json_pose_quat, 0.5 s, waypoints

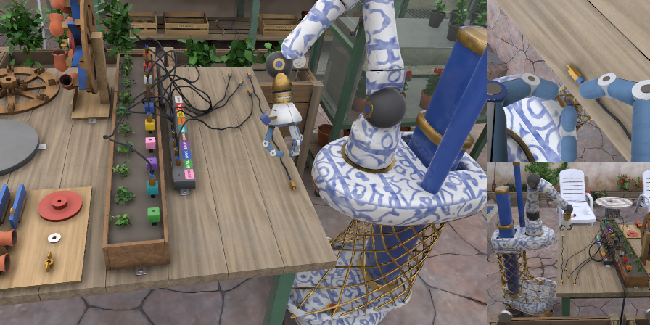R 317 13 92, -9 53 -84, 13 -83 -54, 26, tips 0 -21 133, 19 10 132, -18 11 132. Base. Camera 697 870 805, -22 -75 -63, -97 21 9
{"arm": {"position": [0.317, 0.013, 0.092], "rotation": [0.279, -0.957, -0.073, 0.025], "gripper": 0.026, "thumb": [0.000, -0.021, 0.133], "index": [0.019, 0.010, 0.132], "middle": [-0.018, 0.011, 0.132]}, "base": [0.000, 0.000, 0.000]}

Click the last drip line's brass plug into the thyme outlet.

{"arm": {"position": [0.301, 0.025, 0.030], "rotation": [0.306, -0.946, -0.105, 0.033], "thumb": [0.000, -0.021, 0.132], "index": [0.018, 0.010, 0.132], "middle": [-0.019, 0.010, 0.132]}, "base": [0.000, 0.001, 0.000]}
